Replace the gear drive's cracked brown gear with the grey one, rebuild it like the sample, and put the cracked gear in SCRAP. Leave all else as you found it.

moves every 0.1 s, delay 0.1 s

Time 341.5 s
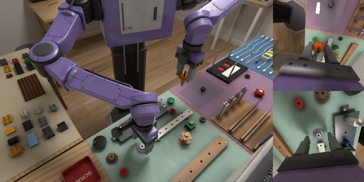C545 R506641326499600500441499581060e432573363 L550610385500600500561500421042e612525433

hold
hold
hold
R500506501
R501513501500501499500
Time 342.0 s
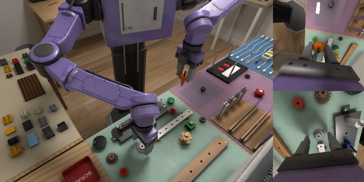C545 R506641326500600500441500581060e432574363 L550610385500600500561500421042e612525433

R501518501
R500519500e502511502
R500514500500500500500e502509502
hold
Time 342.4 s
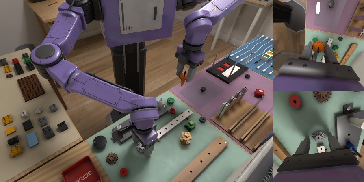C545 R506647326500600500442500582060e433576363 L550610385500600500561500421042e612525433

hold
hold
hold
R500500500500500500460
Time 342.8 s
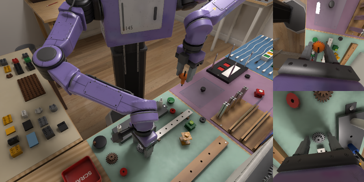C545 R506648326500600500442500581060e433577363 L550610385500600500561500421042e612525433

R500500500500500500460
R500500500500500500460
R500500500500500500490
R500500500500500500490
R500500500500500500490
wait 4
R500488500
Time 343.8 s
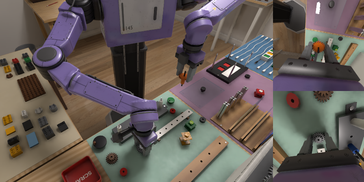C545 R506648326500600500442500581042e433577363 L550610385500600500561500421042e612525433

R500476500
R500464500
R500460501e496484497
R499458500
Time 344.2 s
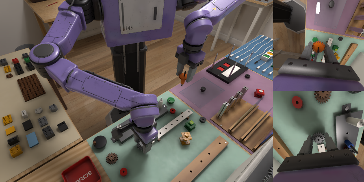C545 R506639326500600500442500581042e432572363 L550610385500600500561500421042e612525433

R499458501
R497461508500499500500
R496466517500498500500
R492475531500496500500e481488503
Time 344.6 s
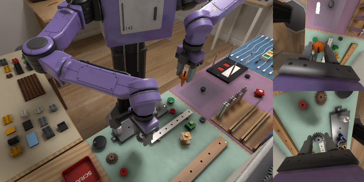C545 R506626328500600500441501581042e429567362 L550610385500600500561501421042e612525433

R489482543500494500500e475494506
R487488550501493501500
R486490551501493500500
R488493543501494501500
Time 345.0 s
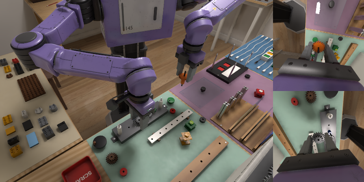C545 R502621342500600499436501577042e421564364 L550610385500600500561501421042e612525433

R491495533
R495497522501497501500
R497498512
R499499506
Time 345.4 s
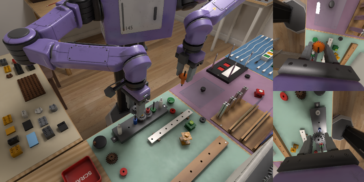C545 R500620350500600500433500574042e417563365 L550610385500600500561500421042e612525433

hold
hold
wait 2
R500510501e498508501
R499520501e497514502
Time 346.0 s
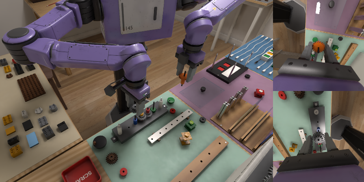C545 R500620351500600500433500574042e417563365 L550610385500600500561500421042e612525433

R499527501500500499500
R500527500
R500522500
R500516500
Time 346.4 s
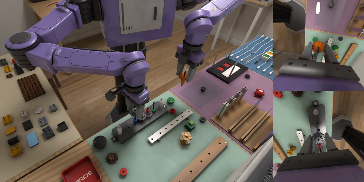C545 R499628351500600500433500574042e417568366 L550610385500600500561500421042e612525433

hold
hold
hold
hold
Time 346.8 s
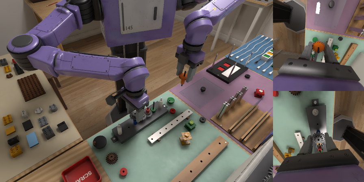C545 R499631351501600500433500574042e417568366 L550610385500600500561500421042e612525433

hold
R500506500
R500512500
R500514500
R500513500
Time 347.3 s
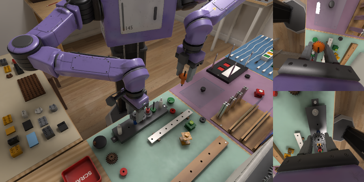C545 R499634351500600500433500574042e417570366 L550610385500600500561500421042e612525433

R500510500
R501508500499501500500
R501505500
hold
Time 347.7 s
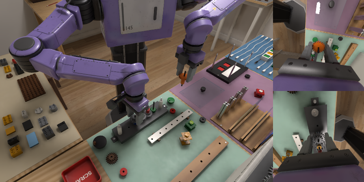C545 R499636351500600500433500574042e418571366 L550610385500600500561500421042e612525433

R500501500500500500500
hold
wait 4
R500501499
R500501499500500500514
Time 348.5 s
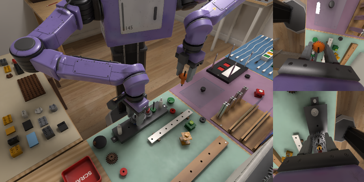C545 R500636351500600500433500575042e418571366 L550610385500600500561500421042e612525433

hold
hold
hold
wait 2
R500492500e500500500
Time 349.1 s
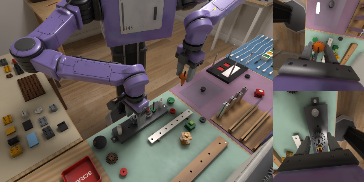C545 R500637351500600500433500575056e418571366 L550610385500600500561500421042e612525433

R500484500 L498500499
R500473500 L489500492
R498467499 L477500484
R489465492 L463500475e467498467
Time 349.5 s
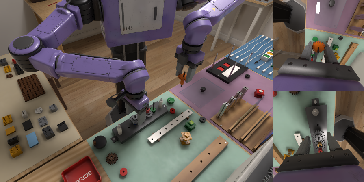C545 R500630351500600500433501574056e417568366 L548610383500600501561501421042e609524431

R478468482500501500500 L451500467500501500500e458501460
R467476472500502500500 L444499463e451504458
R459484465 L440500461499502500500e447507459
R455490461500503500500 L439500460e445510463
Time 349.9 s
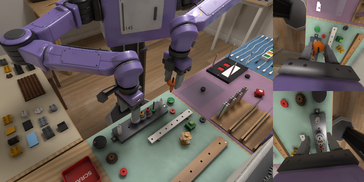C545 R491622343501600499434501575056e411564368 L532610372500600501560501420042e595525418

R453493459 L439500460e443513466
R452494458500503501500 L440500460499501501500e442516470
R452494458500503501500 L440500460e440519474
R452495459500503501500 L440501460499502501500e438523478
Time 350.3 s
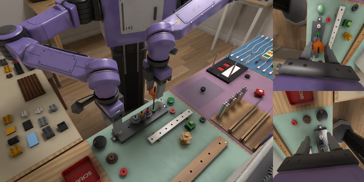C545 R477619330500600500437500577056e404563372 L514610360500600501559500419042e577529407

R453495460500503500500 L441505462e436527482
R460495466 L449519467e441534485
R468496473 L459533473e449538489
R480497483 L474540483e465535492
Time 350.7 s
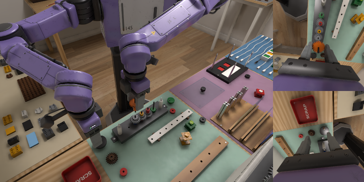C545 R462618318501600500439500579056e401563375 L495616348500600501558501419042e558539402

L487537491e481527495
L496527496
L500516499
L501508500
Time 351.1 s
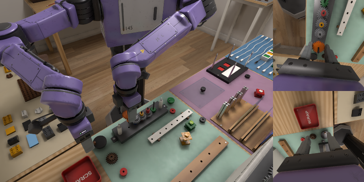C545 R461618317500600500439500579056e400563375 L493625346500600500558500418042e553546401

R500500500500501500500 L500503500
hold
hold
hold
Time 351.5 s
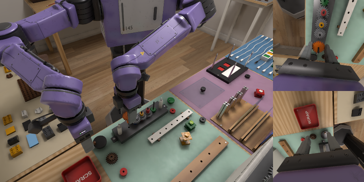C545 R461618317500600500439500579056e400563375 L493625346500600500558500418042e553547400

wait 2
L500507500
L500515500
L500518500
L500516500
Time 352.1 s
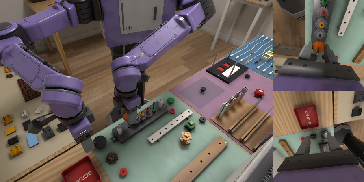C545 R461618317500600500439500579056e400563375 L493628346500600500558500418042e552549400

L500512500
L500509501
L500506501
hold
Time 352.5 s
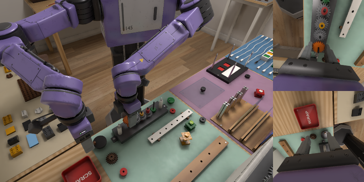C545 R461618317500600500439500579056e400563375 L493632346500600500558500419042e552550400

hold
hold
hold
L500503500
L500506500
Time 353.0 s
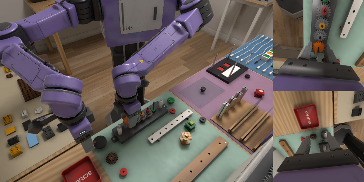C545 R461618317500600500439500579056e400563375 L493633346500600500558500418042e552550400

L500508500
L501508500
hold
hold
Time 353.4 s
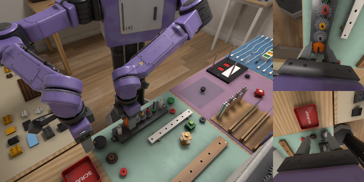C545 R461618317500600500439500579056e400563375 L493635346500600500558500418042e551552400

L500501500
L500501500500500499500
hold
hold
L501501500500500500514
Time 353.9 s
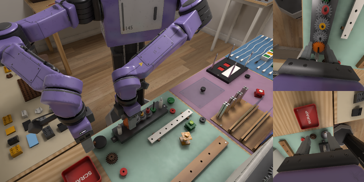C545 R461618317500600500439500579056e400563375 L493635346500600500558500418042e551552400

hold
hold
hold
hold
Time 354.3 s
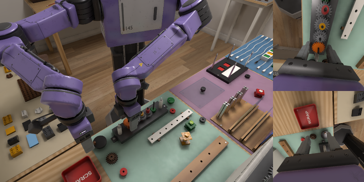C545 R461618317500600500439500579056e400563375 L493635346500600500558500418056e551552400

hold
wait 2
L500492500
L500484500
L500474500
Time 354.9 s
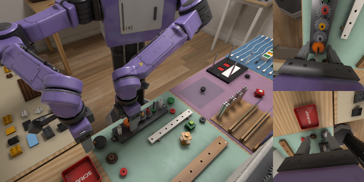C545 R461618316500600500439500579056e400563375 L494633346500600500558500418056e551551400

L502468501500500500486e507484501
L515467502
L532471503
L550480504501499500514
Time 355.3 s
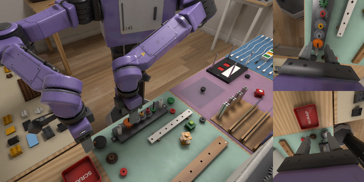C545 R461618317501600500439500579056e400563375 L497624346500600500558499419042e556544401

L562490505e554482506
L568497506501498500500e558486509
L570501506e558490512
L570505506500498500500e556494514
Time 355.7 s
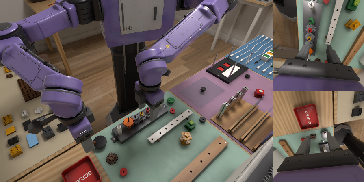C545 R461618316500600500439500579056e400563375 L517621348500600500559500419056e574539403

L567512506500498500486
L554528505
L538543504
L521548503e509524497
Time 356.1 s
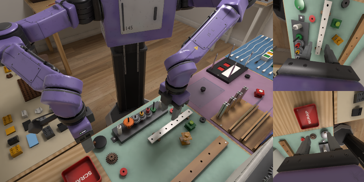C545 R461618317500600500439500579056e400563375 L536630350500600500561500420042e587540407

L510542501e503525495
L504529501e500517496
L501517500
hold
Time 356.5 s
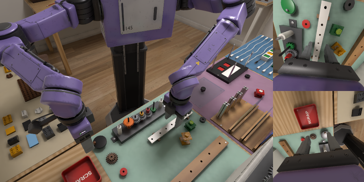C545 R461618317500600500439500579056e400562375 L537640350500600500561500420042e588546406

hold
hold
L500500500
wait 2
L501506501500499500500
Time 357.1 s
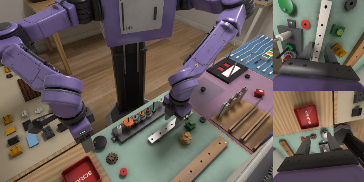C545 R461618317500600500439500579056e400562375 L537640350500600500561500420042e587547405

L501513501
L500518501
L500518501
L500513500
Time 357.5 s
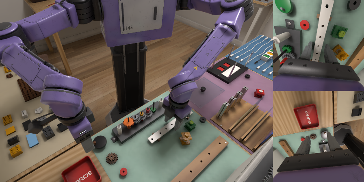C545 R461618316500600500439500579056e400562375 L538645350500600500561500421042e587549405

hold
L500503500
hold
hold
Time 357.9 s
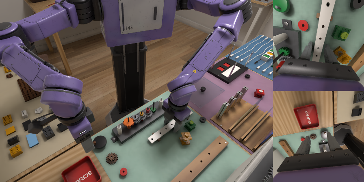C545 R461618317500600500439500579056e400562375 L538647350500600500561500421042e586550404

hold
L500500500500500500460
L500500500500500500460
L500500500500500500460
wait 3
L500499501500500500475
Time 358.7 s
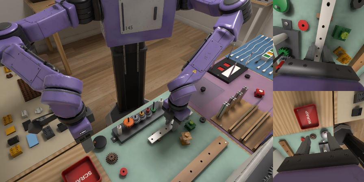C545 R461618317500600500439500579056e400562375 L537647350500600500561500421025e586550404

hold
hold
L500500500
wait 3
L500490500
L500480500e504490503
L500471500e506485505
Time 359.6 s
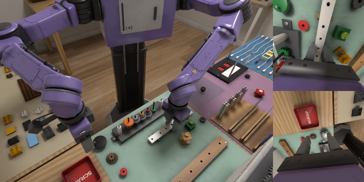C545 R461618316500600500439500579056e400562375 L537645350500600500561500421025e587549405

L500467500e506485505
L501466500
L500465500
L500465500
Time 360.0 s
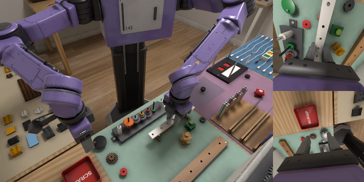C545 R461618317500600500439500579056e400563375 L538635350500600500561500421025e588543407

L498465501
L489469503
L476474505
L460486508e478493494
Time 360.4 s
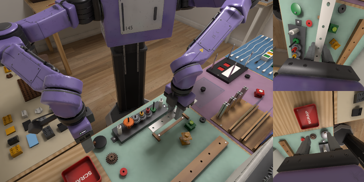C545 R461618317500600500439500579056e400563375 L536625350500600500561500421025e587537408

L447496511e468499489
L440503512e463503488
L439506513
L448506511
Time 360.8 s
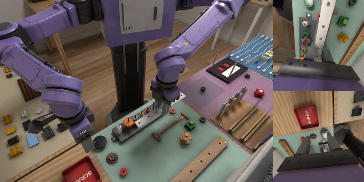C545 R461618316500600500439500579056e400563375 L520623353500600500561500421025e577537404

L459505509
L474503506
L485502503
L493501502
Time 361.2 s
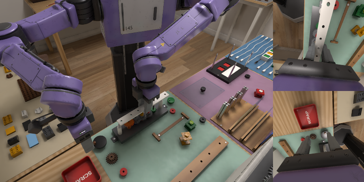C545 R461618317500600500439500579056e400563375 L507625356500600500561500421025e569538403

L497500501
hold
hold
hold
L500505500
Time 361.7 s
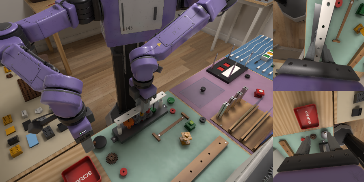C545 R461618317500600500439500579056e400563375 L506625356500600500561500421025e568538403

L500510500
L500512500
L500511500
hold
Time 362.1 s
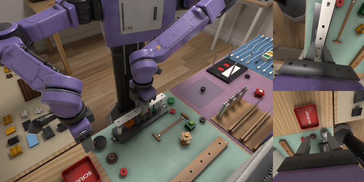C545 R461618316500600500439500579056e400563375 L506628356500600500561500421025e568539402

hold
hold
hold
L500503501
L501506501
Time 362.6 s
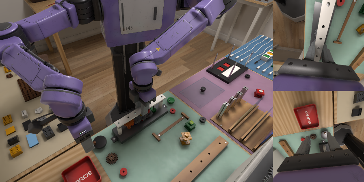C545 R461618317500600500439500579056e400563375 L506629356500600500561500421025e568540402

L501508501
L501508500e501508498
L501506500500499500500
L501504501
